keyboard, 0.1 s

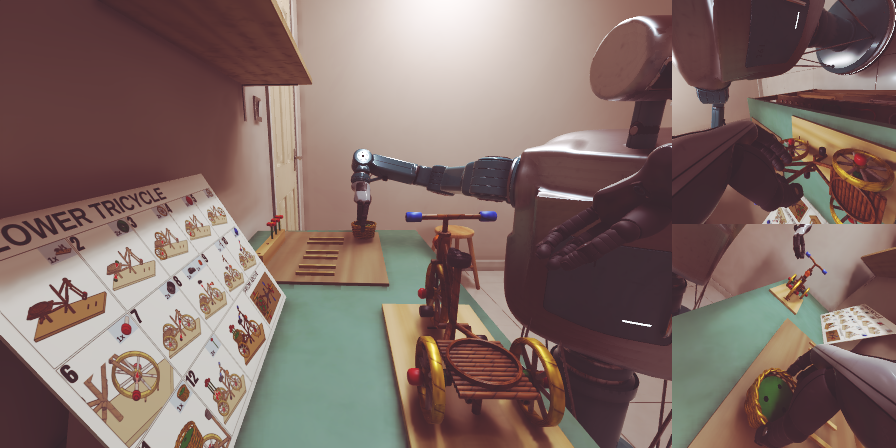R 88 261 994, 0 100 0, -14 0 -99, 49, tips 15 3 125, 15 91 126, 6 44 69. L 258 131 337, -75 66 -1, -22 -27 -94, 30, tips 15 -25 124, 21 -69 125, 4 -69 125. Base. Camera 1121, 0 25 97, 100 1 0

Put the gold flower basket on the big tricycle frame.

R> a7 r8 s6 x15 middle 0 0 -1
